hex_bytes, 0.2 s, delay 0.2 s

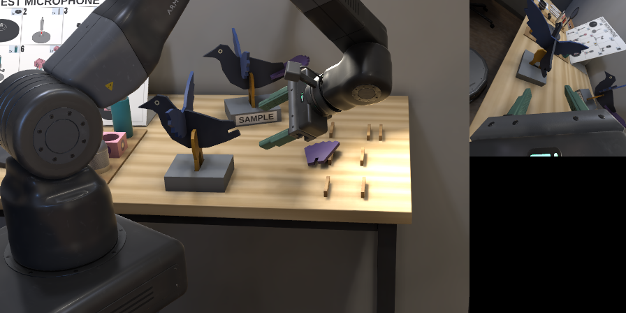R 25 519 1281, -71 52 47, 4 -64 77, 68. Base. Camera 633, -3 41 91, 100 6 0

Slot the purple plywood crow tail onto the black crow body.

5BF8E57729886ACA1D000800800800
